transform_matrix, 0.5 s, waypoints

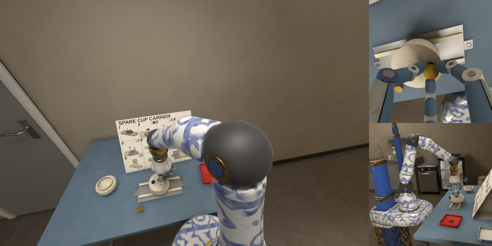R 378 187 96, 0 0 -100, -65 -76 0, 23, tips 0 -19 147, 18 9 147, -16 10 147. Base. Camera 26 139 678, 79 -11 -60, -14 -99 0
matrix: 0.761 -0.649 0.002 0.378 -0.649 -0.761 0.003 0.187 -0.001 -0.004 -1.000 0.096; gripper: 0.023; thumb: 0.000 -0.019 0.147; index: 0.018 0.009 0.147; middle: -0.016 0.010 0.147
base: 0.000 0.000 0.000

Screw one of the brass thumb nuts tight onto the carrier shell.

matrix: 0.726 -0.687 0.002 0.379 -0.687 -0.726 0.002 0.187 0.000 -0.003 -1.000 0.096; gripper: 0.035; thumb: 0.000 -0.025 0.146; index: 0.022 0.012 0.146; middle: -0.023 0.013 0.147
